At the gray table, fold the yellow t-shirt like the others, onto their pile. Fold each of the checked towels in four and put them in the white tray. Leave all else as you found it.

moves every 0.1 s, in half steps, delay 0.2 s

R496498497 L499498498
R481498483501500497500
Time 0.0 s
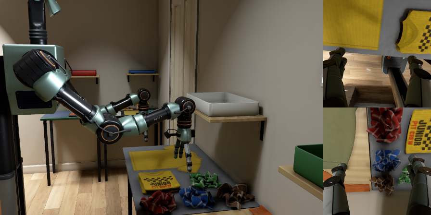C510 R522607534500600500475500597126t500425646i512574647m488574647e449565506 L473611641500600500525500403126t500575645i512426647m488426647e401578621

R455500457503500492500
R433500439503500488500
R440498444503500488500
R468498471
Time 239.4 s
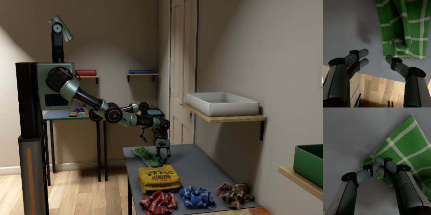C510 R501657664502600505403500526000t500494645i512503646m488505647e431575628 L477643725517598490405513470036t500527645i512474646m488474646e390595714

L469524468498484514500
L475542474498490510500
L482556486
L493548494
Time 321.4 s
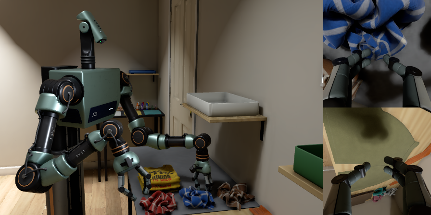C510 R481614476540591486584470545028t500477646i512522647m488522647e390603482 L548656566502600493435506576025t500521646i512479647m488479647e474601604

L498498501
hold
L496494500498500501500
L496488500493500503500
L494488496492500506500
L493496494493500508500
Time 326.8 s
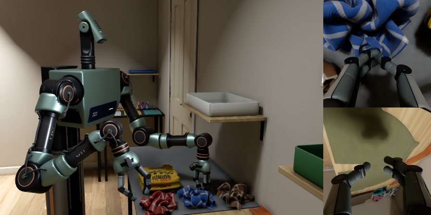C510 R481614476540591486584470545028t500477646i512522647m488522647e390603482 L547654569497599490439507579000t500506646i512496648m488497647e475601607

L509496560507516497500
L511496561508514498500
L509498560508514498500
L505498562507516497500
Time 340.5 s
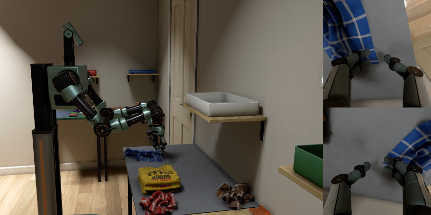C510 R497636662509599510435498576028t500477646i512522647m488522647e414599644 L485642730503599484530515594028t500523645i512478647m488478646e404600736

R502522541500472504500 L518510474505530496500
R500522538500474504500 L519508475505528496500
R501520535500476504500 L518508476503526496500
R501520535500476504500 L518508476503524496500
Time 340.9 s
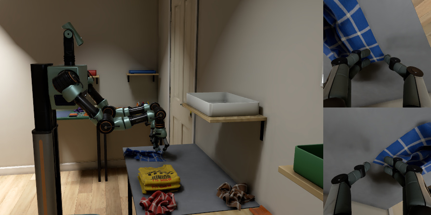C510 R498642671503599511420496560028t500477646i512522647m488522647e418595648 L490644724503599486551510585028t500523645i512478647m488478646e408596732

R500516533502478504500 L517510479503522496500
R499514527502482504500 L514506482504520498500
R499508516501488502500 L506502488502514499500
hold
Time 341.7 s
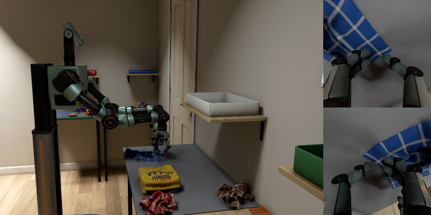C510 R498647679497599512410492543028t500477646i512522647m488522647e423589652 L494647718502599488568507573028t500523645i512478647m488478646e413591729

R499498498
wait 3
R500516500495506498500 L501516497504504500500
R503534501490510498500 L502534495510510502500
R501546502492508497500 L502546495
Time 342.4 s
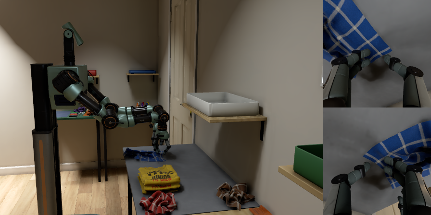C510 R499647679497599512410492543028t500477646i512522647m488522647e423589652 L494647718502599488568507573028t500523645i512478647m488478646e413591729

R500544500 L501544497504504500500
R497530499 L497530499
hold
L496498502500500500500
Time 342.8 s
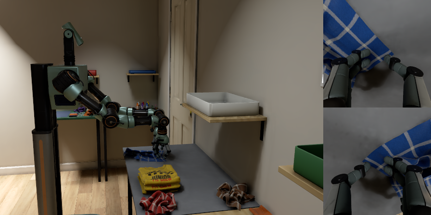C510 R499656680499600507412496548028t500477646i512522647m488522647e424588652 L495656718501600493572504570028t500523645i512478647m488478646e415588729

hold
L498498501
hold
R497498499
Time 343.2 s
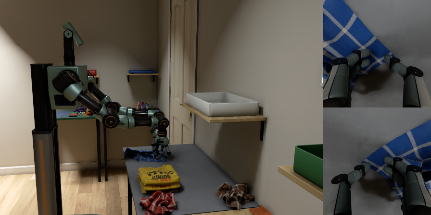C510 R499657679499600507412496548028t500477646i512522647m488522647e424588652 L495657718501600493572504570028t500523645i512478647m488478646e416588729

R497500499 L497498499
R497502499 L497502499
R497504499 L497504499
L497504499
Rt500499500
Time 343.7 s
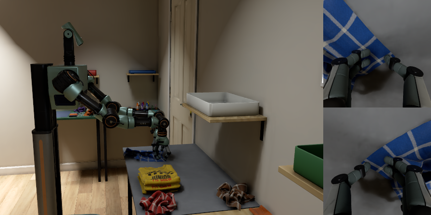C510 R499657679499600507412496548027t500478645i512522647m488522647e424588652 L495657718501600493572504570028t500523645i512478647m488478646e416588729

L497506499
hold
L496504500t500501501
Rt500498501
Lt500502501
Rt500502501i500495500m500496500 Lt500497501i500504500m500504500
Rt500504501i500494500m500495500 Lt500496500i500505500
R499504498t500504500i500494499m500495500 L498506501t500496500i500505500m500504500
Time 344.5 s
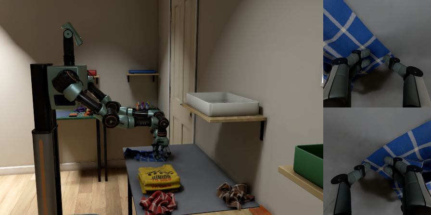C510 R499657679500600507412496548027t500478645i512522647m488522647e424588652 L495657718501600494572503570027t500522645i512478647m488478646e416587729

R499504498499500503500t500505500i500494500m500495500 Lt500495500i500505500m500504500
Rt500505500i500494500m500495500 L496504502i500505500m500504500
R497504499t500504500i500495500m500495500 L496504502t500496500i500505500m500504500
R497504499t500504500i500494500m500495500 L496506502t500496500i500505500m500504500
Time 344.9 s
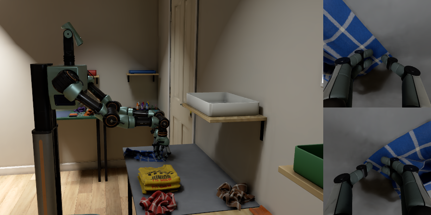C510 R500657679499600506412496548015t500483645i512515647m488516647e425587652 L496657718501600494572503570016t500517645i512484647m488483646e416587729

R499504498t500504501i500494500m500495500 L496506502i500505500m500504500
Rt500504501i500494500m500495500 L497504504t500497501i500505500m500504500
R498504496t500504501i500494500m500494500 Lt500497501i500505500m500504500
Rt500505500i500494500m500494500 L499506503t500497501i500505500m500505500
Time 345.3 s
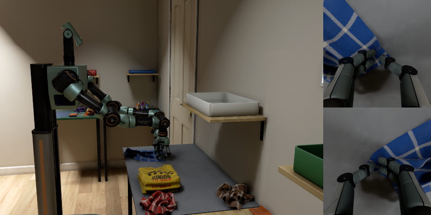C510 R501657679499600506412496548004t500488645i512509647m488510647e426586652 L496657718501600493572504570006t500512645i512490646m488488646e417586730

R496504497t500505500i500494500m500494500 L496506502t500496500i500505500m500505500
Rt500505500m500494500 Lt500496500i500505500m500505500
Rt500506499 Lt500496500i500505500m500505500
Rt500506497i500494497m500495497 L496504500t500496500i500504500m500505500
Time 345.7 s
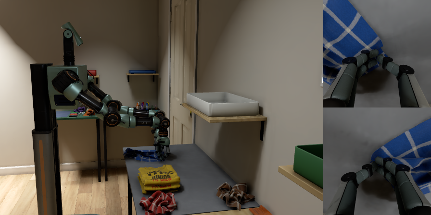C510 R501657679499600507412496548000t500493646i512503648m488504647e426586651 L497657719501600493572504570000t500507645i512495647m488493647e418586730

Rt500515492i500486493m500488493 Lt500496500m500505500
Rt500522486i500481489m500482489 Lt500496498i500504498m500504498
R497502499t500523485i500481489m500481489 L496506500t500487493i500512494m500511494
Rt500522486 Lt500479487i500519490m500518490
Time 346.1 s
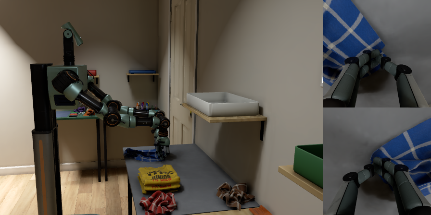C510 R501657679499600507412496548000t500497644i512500646m488499646e427585651 L496657719501600493572504570000t500505646i512497647m488497647e418586730

Rm500483491 Lt500478486i500519490m500519490
Rt500520487m500484491 Lt500478486
R497500499 Lm500517490
hold
R497496499 L496500500
R496482497504500500500 L494486501496500500500
R496470495507500501500 L492472502493500499500
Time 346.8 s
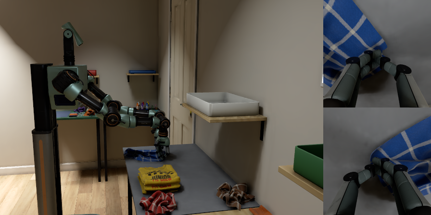C510 R501658679499600507412496548000t500499643i512498645m488498645e426585651 L496658719501600493572504570000t500503644i512501646m488500646e418586730

R495462494507500501500 L492462502494500496500
R494464496505500502500 L491466500495500498500
R495478498 L495478498
L498492501
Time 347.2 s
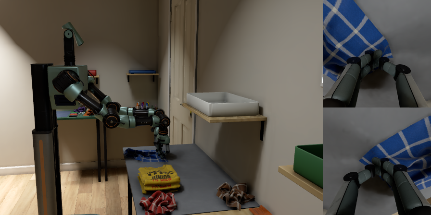C510 R501653678498599510412493548000t500499643i512497645m488497645e425588650 L496653719502599490572506570000t500500643i512502645m488502645e415589730

Rt500495502i500507501m500507501 Lt500505502i500494501m500494502
hold
Rt500496502i500505501m500505501 L497498499499500498500i500495501
Rt500508496i500494497m500494497 Lt500495497i500503498m500504498
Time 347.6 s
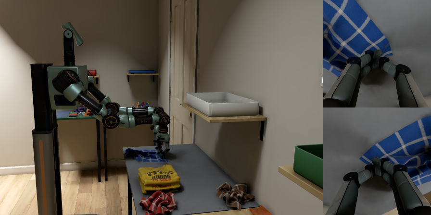C510 R500650678497599511413492548000t500499644i512499645m488499645e425588650 L495651719502599489572507569000t500501644i512501645m488501645e414589731

Rt500506497i500495498m500495498 Lt500496497i500503498m500503498
Rt500499500i500499500m500499500 Lt500500499i500500499m500500499
Rt500495501i500503501m500503501 L498498501t500503501i500497501m500497501
Ri500503501m500503501 Lm500498501
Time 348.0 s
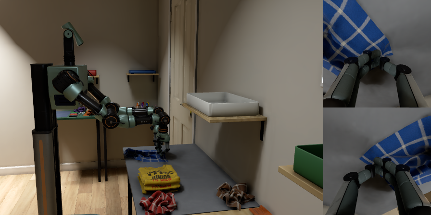C510 R500650678497599511413492548000t500499643i512501645m488501645e425588650 L495651719502599488572507569000t500501643i512499645m488499645e414590730

Rt500497501 Lm500498501
Rt500498501m500502501 Lt500503501m500498501
R501498497499502498500t500495501i500505501m500505501 L500498500502502499500t500506501i500495501m500495501
R505502496498504496500t500486502i500513502m500513502 L502500499504504498500t500514502i500486502m500487502
R507504497497504495500t500478502i500518502m500518502 L504502498503506496500t500523502i500478502m500478502
R507506497497504495500t500479502i500521502m500521502 L504504498505508496500t500521502i500480502m500480502
R507506497497506495500i500513500m500513500 L504504498505508496500t500512500i500488500m500488500
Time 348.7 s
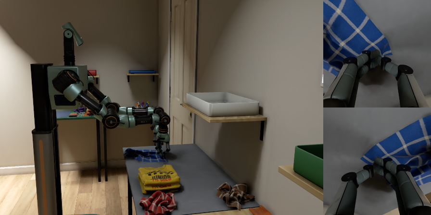C510 R501651678499599511413493549000t500495643i512505646m488505646e425588650 L496651719503599489573505568000t500506643i512494646m488494646e414589730

R506504495497506493500t500495500 L504504498505506496500t500504500i500495500
R505504496t500499500m500502499 L502506499503504496500i500499499m500499499
R504506498498502496500t500501500 L500506500501504497500t500499501i500501500
R504508498i500499500m500499500 L500508500502504499500t500499500m500501500
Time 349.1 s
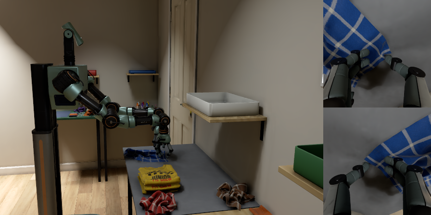C510 R503652677503600509415498552032t500474645i512524647m488524647e424588650 L497652719505600492576501565033t500526645i512476647m488476647e415589729

R499508498 L498508501t500499500
R497506499 L497506499t500499500
R496506500 L497506499i500501500m500501500
Rt500501501m500499500
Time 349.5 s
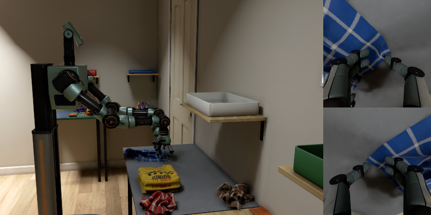C510 R504654676505600508415500553032t500475645i512524647m488524647e425588650 L498654719506600493578500563032t500525645i512476647m488476647e415589729

R497500499 Lt500499500
Rt500501500 L496498502
hold
hold
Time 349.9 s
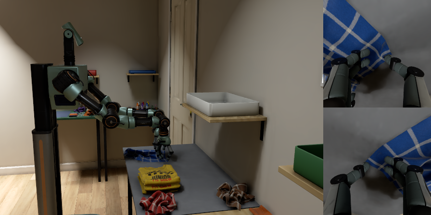C510 R504655677504600508415500553030t500476646i512523647m488523647e425588650 L498655719506600493578500563030t500524645i512477647m488477647e415588729

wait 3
L497496499
hold
hold
L497498499
R497500499 L497502499
R496504500499500498500 L497506499500498500500
R497506499 L496506500
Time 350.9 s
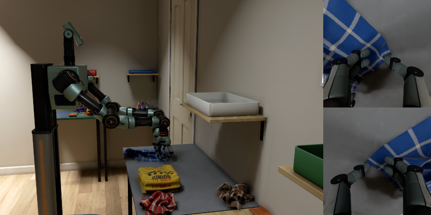C510 R504655676504600508415500553030t500476645i512523647m488523647e425588650 L498655719506600493578500563030t500524645i512477647m488477647e415589729

R496506502 L496506500
L498502501
hold
R497498499
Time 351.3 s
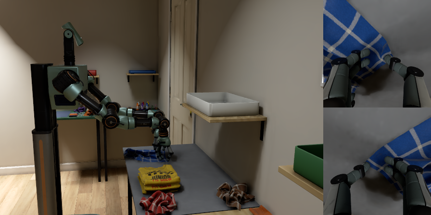C510 R504657677505600507415500553030t500476645i512523647m488523647e424588650 L497657719505600493577500564029t500524645i512477647m488477647e415589730

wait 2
R497500499i500499499 L497500499
L497502499
R497502499 L497504499
hold
R500502500 L498504501
Ri500501501 L498504501i500499500
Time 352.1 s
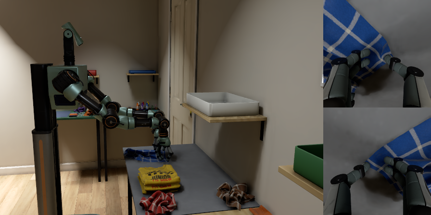C510 R504657677505600507415500553029t500476645i512522646m488523647e425588650 L498657719506600493577500564029t500524645i512478646m488477647e415588730

hold
R497502499
hold
hold
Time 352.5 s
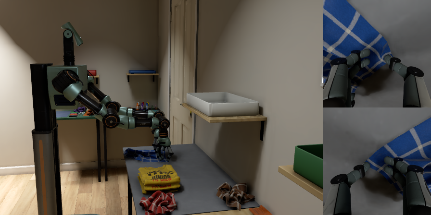C510 R504657677505600508415500553029t500476645i512522646m488523647e425588650 L498658719505600493577500564029t500524645i512477646m488477647e416588730

Rt500504500i500497501m500495500 Lt500496500i500502501m500505500
Rt500505500i500496501 Li500503501
R499504498m500494500 Lt500496500m500505500
R499504498t500505500i500495500m500494500 L498504501t500496501i500504501m500505500
Rt500505500i500495500m500494500 Lt500496500i500504500m500505500
Rt500505500i500495500m500494500 Lt500495500i500504500m500505500
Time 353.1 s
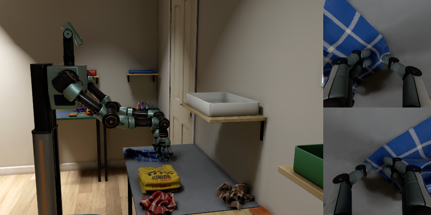C510 R504657677505600508415500553021t500481645i512520647m488518647e425588650 L497657718505600493577500564023t500520645i512479646m488481647e416588730

Rt500505500i500496500m500494500 Lt500494500i500504501m500506500
Rt500505500i500496500m500494499 Lt500495500i500504501m500506500
Rt500505500i500496500m500494499 Lt500495500i500504501m500506500
Rt500505500i500496501m500495500 Lt500495500i500504501m500506500
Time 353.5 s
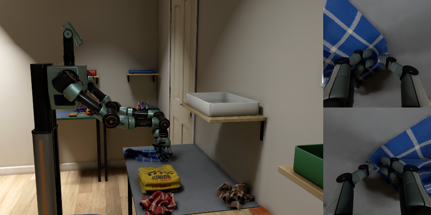C510 R504657676505600508415500553009t500486645i512515646m488511647e425588650 L498657718505600493577500564012t500514646i512483646m488487647e416588730

Rt500505500i500497501m500495500 L498504501t500495500i500504500m500506500
Rt500505500i500496501m500495500 Lt500495500i500505501m500506500
Rt500505500i500496500m500495500 Lt500495500m500506500
Rt500505500i500495500 Lt500494499i500504500
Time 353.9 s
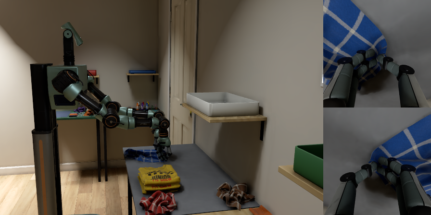C510 R504657676505600508415500553000t500492646i512510646m488505647e425588650 L498657718506600493577500564000t500508646i512488646m488494647e416588730

Ri500495500 Lt500495499i500505500
Ri500495500m500497499 Li500505500
Ri500495500 Lt500499499i500505500
Ri500499499 Li500505500
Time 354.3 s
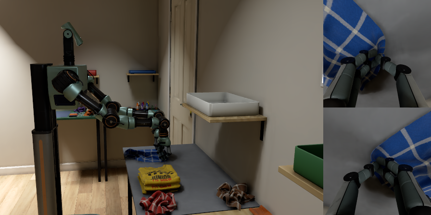C510 R504657676505600507415501553000t500496646i512506647m488503648e425588650 L498657719506600493577500564000t500504646i512493646m488497648e416588730

Rt500513494i500492496m500490495 Lt500493497i500504498m500507497
Rt500521488i500485492m500483491 Lt500484492i500510495m500513493
Rt500525483i500481490m500479488 L496504502t500476486i500516491m500519489
Rt500522485 Lt500476485i500517490m500520488
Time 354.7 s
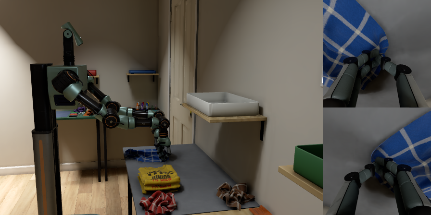C510 R504657676505600507415500553000t500499645i512503646m488501647e425588650 L498657718506600493577500564000t500504646i512496646m488499647e416588730

hold
R497502499 Lt500479486
Lm500519489
L497504499
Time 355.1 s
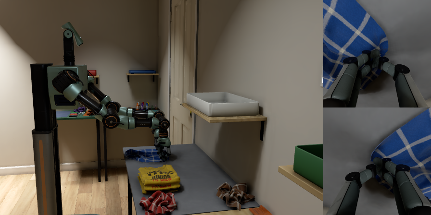C510 R504658676505600507415501553000t500501644i512500644m488500646e425588650 L498657719506600493577500564000t500499644i512497646m488500646e416588730

R498502501
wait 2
R497504499
L498504501
R499502498
hold
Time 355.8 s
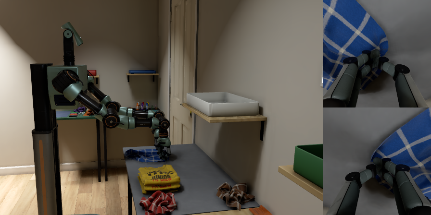C510 R504658676505600507415501553000t500502644i512500644m488500646e425588650 L498657719506600493577500564000t500499644i512497646m488500646e416588730

hold
R499504498 L498504501
hold
L499504503
R499502498
hold
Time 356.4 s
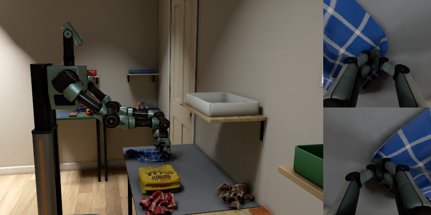C510 R504658676505600508415501553000t500502644i512500644m488500646e425587650 L498657719506600493577500564000t500499644i512497646m488500646e416587730

hold
L496506500
hold
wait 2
R497496499 L496496502
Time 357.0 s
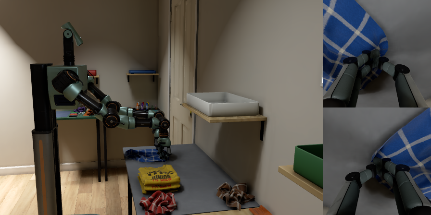C510 R504658676505600508415500553000t500502644i512500644m488500646e426587650 L498658719506600493577500564000t500499644i512497646m488500646e416587730

R497488499 L496488502
R498478501 L497480499
R498472501 L496474497
R497470499 L497470499
R497472499 L496472500
